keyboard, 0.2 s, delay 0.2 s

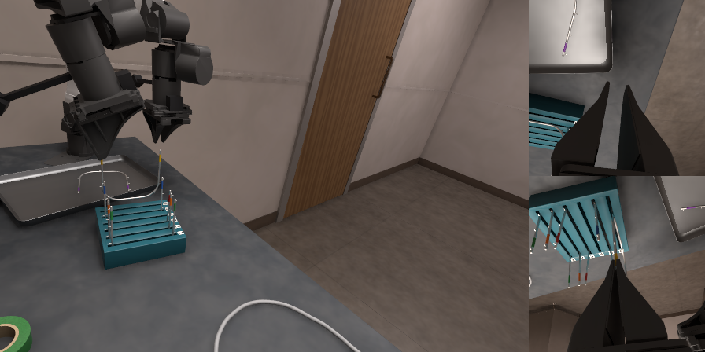R -235 232 475, 32 93 20, -53 0 85, 1. L -199 265 677, 7 100 -4, 77 -3 64, 16. Camera 1231, 8 42 90, 98 -20 0

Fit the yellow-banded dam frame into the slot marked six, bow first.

R> f1 x1 L> x1
